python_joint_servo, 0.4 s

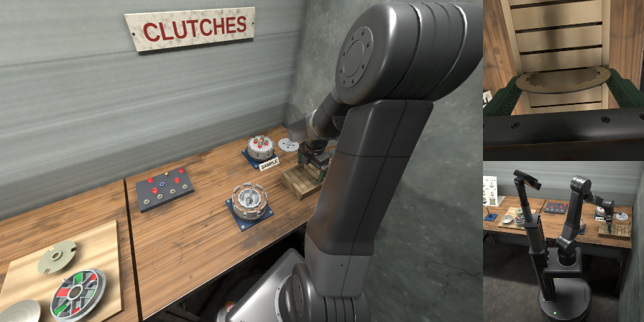R joints -49 29 102 -12 46 69, 417 262 930, 16 -4 -99, -21 -98 1, 108. Torso joints 432. Base. Head 50 45. Camera -117 64 1476, 45 54 -71, 77 -64 0
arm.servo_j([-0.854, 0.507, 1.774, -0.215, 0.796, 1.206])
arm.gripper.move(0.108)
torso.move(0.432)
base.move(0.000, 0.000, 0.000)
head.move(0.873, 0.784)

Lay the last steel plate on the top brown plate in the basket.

arm.servo_j([-0.854, 0.423, 1.714, -0.182, 0.937, 1.163])
arm.gripper.move(0.098)
